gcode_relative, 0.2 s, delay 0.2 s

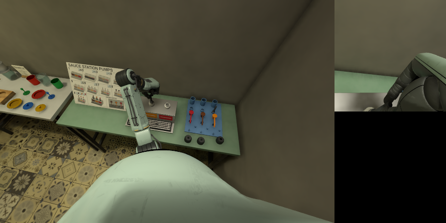R 661 13 206, 0 -1 -100, 60 -80 1, 0, tips 19 42 149, 22 67 150, 8 54 76, -13 51 68. Base. Head -8 56. Camera 100 -10 845, 55 -8 -83, -14 -99 0

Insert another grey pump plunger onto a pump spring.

G91 G1 X0.2 Y0.2 Z-9.3
